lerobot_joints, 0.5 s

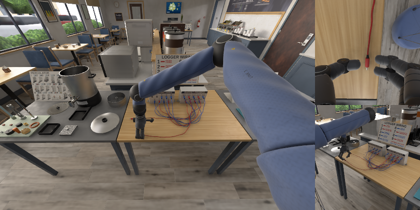R joints 102 8 -118 108 -60 3 12, 631 115 35, 1 4 -100, -100 6 -1, 30, tips 0 -27 159, 15 26 160, -15 26 160. Torso joints 686. Base. Camera 143 -2 711, 77 0 -64, 0 -100 0
{"j1.pos": 102.3, "j2.pos": 7.7, "j3.pos": -117.6, "j4.pos": 108.2, "j5.pos": -59.7, "j6.pos": 2.7, "j7.pos": 11.8, "grip.pos": 20, "thumb_x.pos": 0.0, "thumb_y.pos": -27.1, "thumb_z.pos": 158.7, "index_x.pos": 15.2, "index_y.pos": 25.7, "index_z.pos": 160.4, "middle_x.pos": -15.2, "middle_y.pos": 26.0, "middle_z.pos": 160.4, "t1.pos": 685.6, "forward.pos": 0.0, "left.pos": 0.0, "turn_left.pos": 0.0}

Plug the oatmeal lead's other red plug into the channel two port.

{"j1.pos": 100.6, "j2.pos": 7.5, "j3.pos": -118.5, "j4.pos": 107.4, "j5.pos": -58.9, "j6.pos": 1.3, "j7.pos": 10.6, "grip.pos": 14, "thumb_x.pos": 0.0, "thumb_y.pos": -22.6, "thumb_z.pos": 158.2, "index_x.pos": 15.2, "index_y.pos": 22.7, "index_z.pos": 159.9, "middle_x.pos": -15.2, "middle_y.pos": 22.5, "middle_z.pos": 159.9, "t1.pos": 685.6, "forward.pos": 0.0, "left.pos": 0.0, "turn_left.pos": 0.0}
